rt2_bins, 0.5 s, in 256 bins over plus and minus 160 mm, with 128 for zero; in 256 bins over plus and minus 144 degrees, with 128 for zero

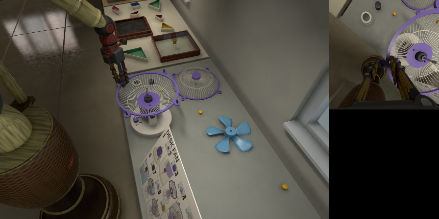R 377 368 987, 4 -2 -100, 90 -43 5, 37. Base. Camera 695 -426 1684, -9 66 -75, 99 9 -5

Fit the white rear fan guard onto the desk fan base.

0 128 128 128 128 128 128 154 128 128 128
